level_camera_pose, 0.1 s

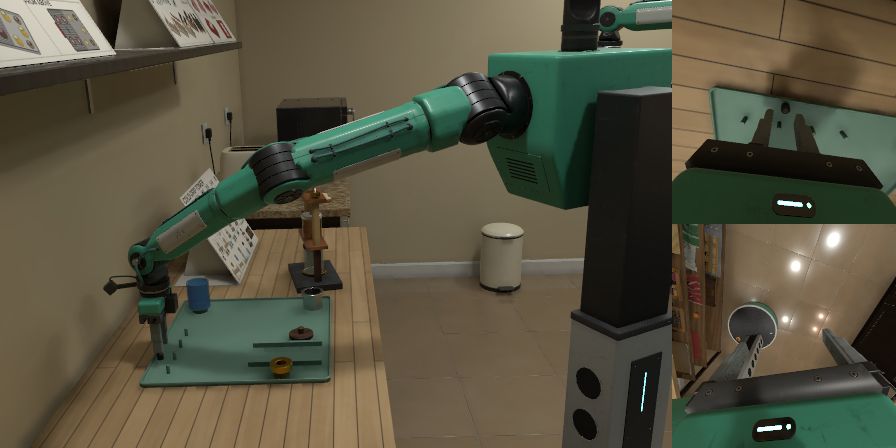R 753 206 1879, 0 100 0, 90 0 44, 110. L -411 660 1326, 0 100 1, 0 -1 100, 31. Camera 1555, -1 29 96, 100 3 0
R688551720500600500590500544110 L397665582500600501500499600031

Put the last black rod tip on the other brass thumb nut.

L397668582
